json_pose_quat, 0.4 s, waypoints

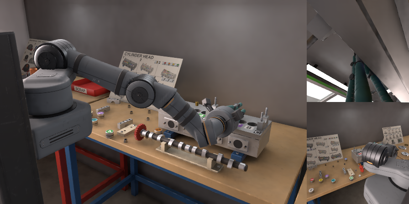R 683 -317 966, 100 -1 -4, -4 -9 -100, 16. Base. Camera -318 -641 1359, 75 56 -34, 60 -80 0
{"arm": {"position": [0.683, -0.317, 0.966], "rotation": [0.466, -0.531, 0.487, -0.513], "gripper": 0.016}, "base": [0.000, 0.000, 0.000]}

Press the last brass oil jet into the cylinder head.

{"arm": {"position": [0.683, -0.318, 0.978], "rotation": [0.465, -0.530, 0.487, -0.515], "gripper": 0.008}}
